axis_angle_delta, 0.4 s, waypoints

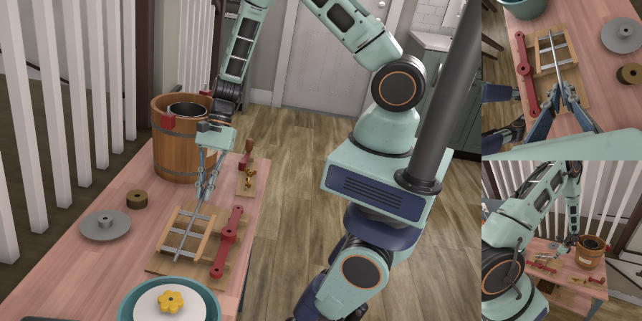R 399 168 88, -15 45 -88, 94 33 1, 9. Base. Camera -119 916 685, 43 -77 -47, -84 -54 11

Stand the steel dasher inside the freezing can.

position: -3.6 9.5 12.7; rotation: -0.95 -0.32 -0.01 21.1; gripper: 0.7
base: 0.0 0.0 0.0
